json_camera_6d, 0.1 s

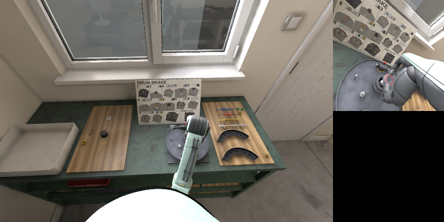R 127 125 799, 0 69 72, 23 -70 68, 16, tips 22 32 129, 23 80 131, 8 55 76, -13 52 67. Base. Head -14 48. Camera 804, 0 -67 -74
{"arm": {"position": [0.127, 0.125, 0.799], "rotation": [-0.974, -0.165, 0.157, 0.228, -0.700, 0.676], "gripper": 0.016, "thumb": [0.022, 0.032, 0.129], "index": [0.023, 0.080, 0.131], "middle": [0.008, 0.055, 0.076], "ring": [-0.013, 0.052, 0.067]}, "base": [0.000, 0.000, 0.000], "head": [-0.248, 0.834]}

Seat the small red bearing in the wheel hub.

{"arm": {"position": [0.126, 0.125, 0.800], "rotation": [-0.974, -0.161, 0.161, 0.228, -0.704, 0.673], "gripper": 0.000, "thumb": [0.026, 0.062, 0.113], "index": [0.029, 0.050, 0.113], "middle": [0.008, 0.054, 0.076], "ring": [-0.013, 0.052, 0.067]}, "base": [0.000, 0.000, 0.000], "head": [-0.248, 0.834]}
